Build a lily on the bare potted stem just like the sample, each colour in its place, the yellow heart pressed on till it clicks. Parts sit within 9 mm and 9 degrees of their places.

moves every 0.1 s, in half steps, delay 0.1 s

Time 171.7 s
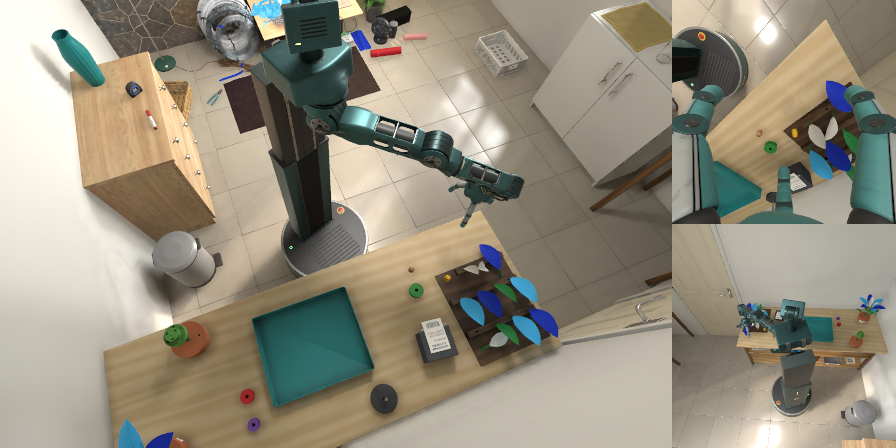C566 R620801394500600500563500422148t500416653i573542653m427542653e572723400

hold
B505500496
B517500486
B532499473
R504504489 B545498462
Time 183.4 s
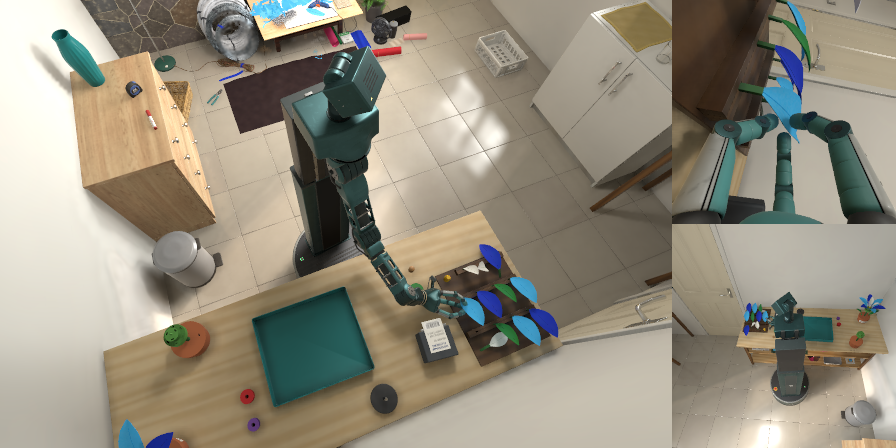C566 R618851310597503476494406467015t500485652i513508652m486508652e526813370

Rt500504500i496498500m504498500
Rt500505500i496498500m504498500
Rt500505500i501500500m504498500
R499502498m504498500
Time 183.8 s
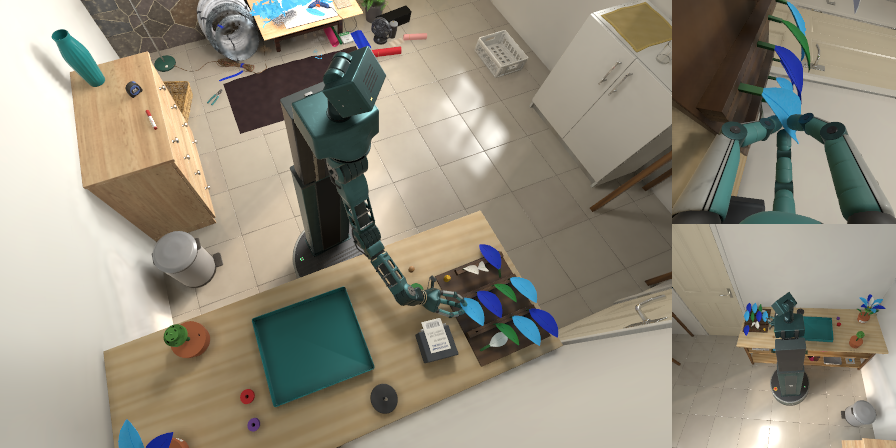C566 R618851310597502476494406467006t500490652i511507653m490506652e526813370

Rt500505500m504498500
Rm505497500
R500500500t500501499i496498498m503498498
Rt500504497i492495496m507496495
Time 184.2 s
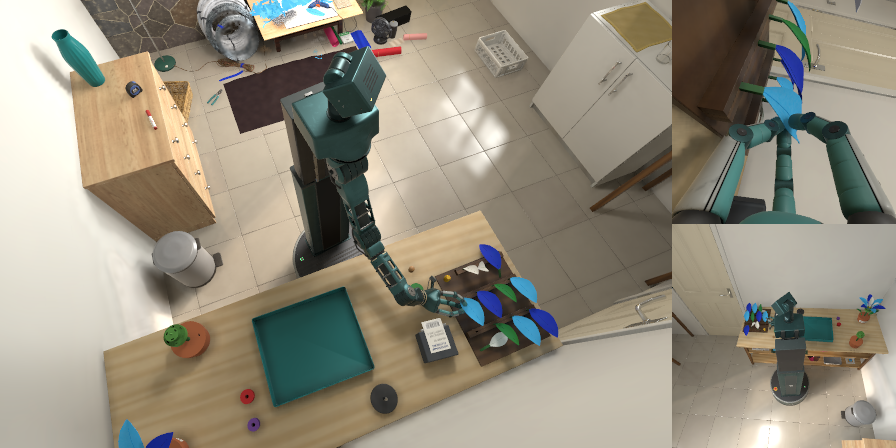C566 R618852310597502476494406467004t500493653i513507653m493504654e526813369

R500496500t500507495i488493494m510494492
R500490500t500505497i492495496m507496495
R502480499m507496496
R501470497t500505498
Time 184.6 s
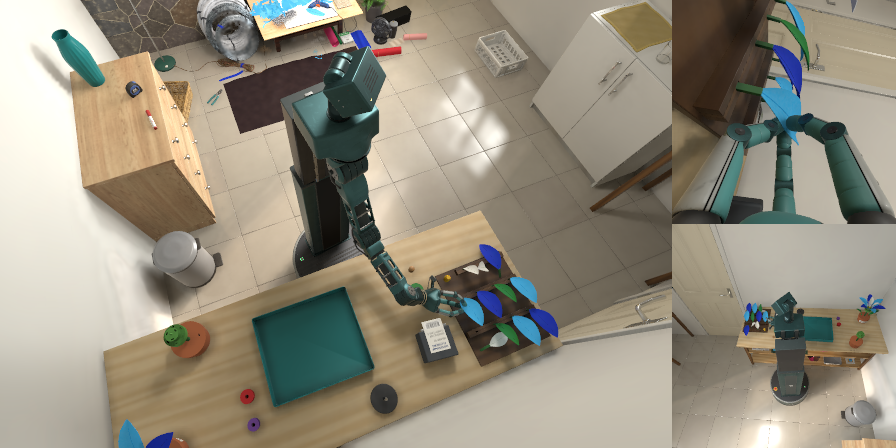C566 R618849310597503476494406467001t500493652i510506652m493504652e525814370

R499466498
R499466498
R501472497t500505497
R502486499
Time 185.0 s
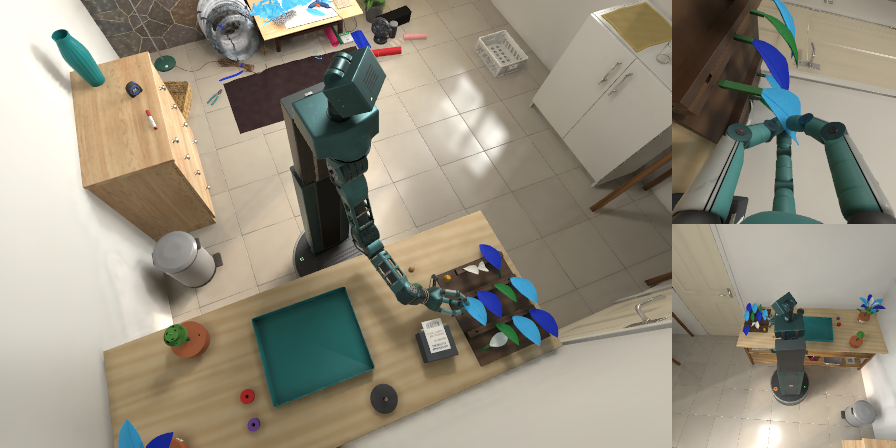C566 R618843309597503476495406467001t500493652i510506652m493504652e525814371

hold
hold
hold
R500478513500496500500
R501454525499494498500
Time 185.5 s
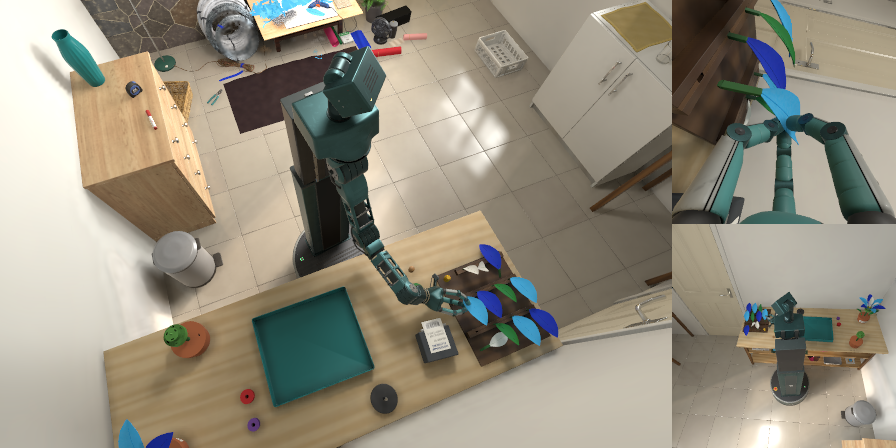C566 R618842309597503477495406467001t500493652i510506652m493504652e524814372

R498436539499492498500
R495426549500490500500
R496416553500486500500t500506497
R496412553501482497500i492495496m509495495
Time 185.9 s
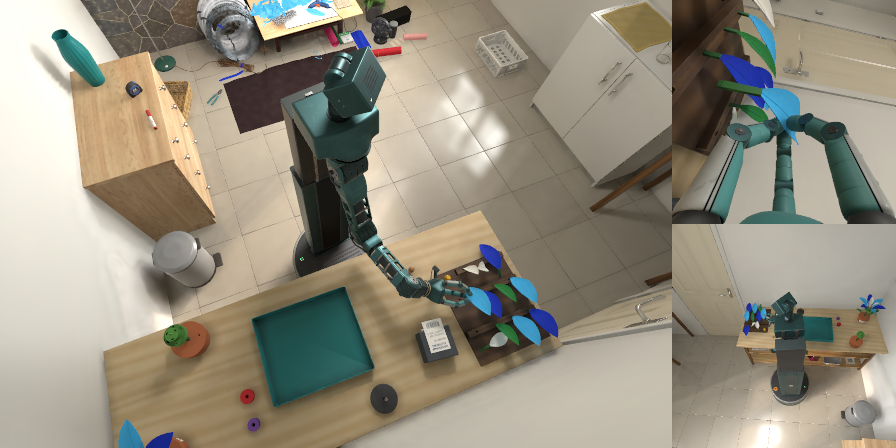C566 R618827319599503483497406467001t500493652i510506652m493504652e522816376

R498418546500480496500t500507496i490494495m510494494
R500426540500480496500t500508496
R499434537499480498500
R497444533499480498500i490494494
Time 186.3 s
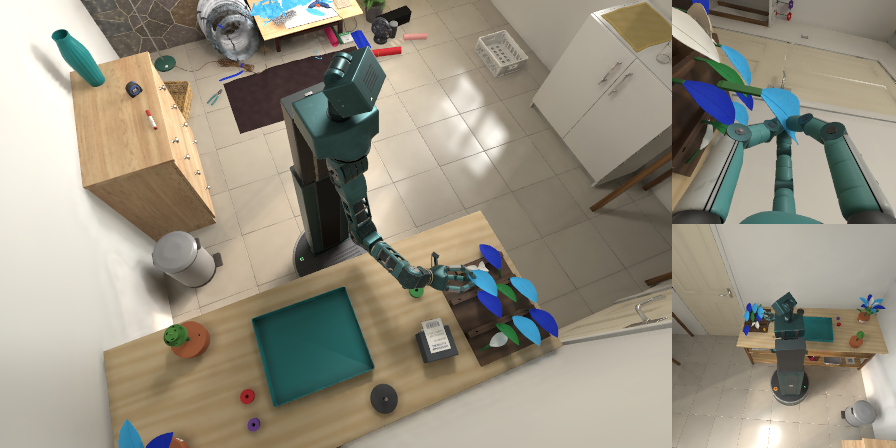C566 R617810329600501497500406466001t500493652i510506652m493504652e523815375

R496454525497484499500t500505498i493496497m507496496
R495464521497488499500
R496482512499492498500
R500494504t500505497i493496496
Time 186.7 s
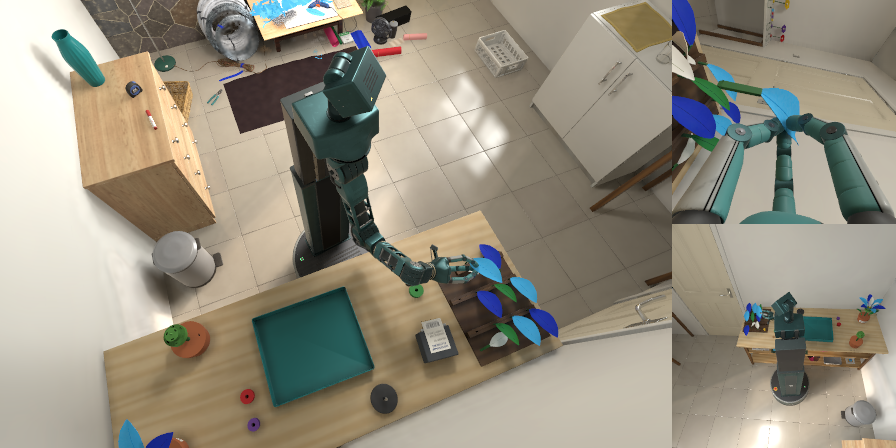C566 R616801335600501507503406467001t500493652i510506652m493504652e525814372

hold
hold
hold
B499500496
